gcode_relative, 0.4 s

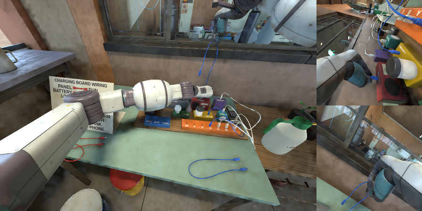R 901 -178 452, 30 0 -95, 95 0 30, 0, tips 24 48 134, 28 64 135, 9 55 80. L 892 -191 129, 74 -9 -66, -14 95 -28, 0, tips 18 -51 153, 25 -70 156, 9 -56 79. Base. Camera 228 12 586, 75 10 -66, 14 -99 0

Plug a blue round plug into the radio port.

T2 G91 G1 X1.1 Y-1.0 Z2.1 A1.2 B-0.1 C-0.5 S0.0
